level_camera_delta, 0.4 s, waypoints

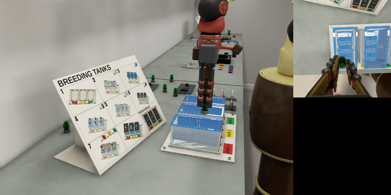R 184 302 804, -1 100 -1, 30 1 95, 18. Base. Camera 479, 0 34 94, 100 1 0

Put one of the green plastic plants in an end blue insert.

R518562509500500499492 B500500500
